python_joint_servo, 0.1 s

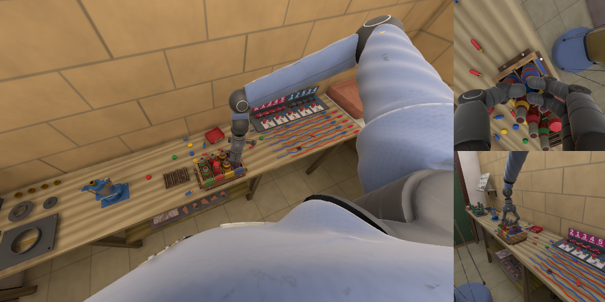R joints 89 41 -119 124 -66 -17 18, 550 -192 985, 0 0 -100, -88 47 0, 1, tips 0 -18 157, 15 6 159, -15 6 159. Torso joints 941. Base. Head -15 57. Camera 125 -25 1743, 52 -14 -84, -26 -97 0
arm.servo_j([1.557, 0.710, -2.071, 2.165, -1.147, -0.289, 0.311])
arm.gripper.move(0.001)
arm.move_thumb(0.000, -0.018, 0.157)
arm.move_index(0.015, 0.006, 0.159)
arm.move_middle(-0.015, 0.006, 0.159)
torso.move(0.941)
base.move(0.000, 0.000, 0.000)
head.move(-0.260, 0.994)

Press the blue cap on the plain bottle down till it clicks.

arm.servo_j([1.547, 0.707, -2.074, 2.158, -1.141, -0.295, 0.306])
arm.gripper.move(0.000)
arm.move_thumb(0.000, -0.016, 0.157)
arm.move_index(0.015, 0.005, 0.159)
arm.move_middle(-0.015, 0.005, 0.159)
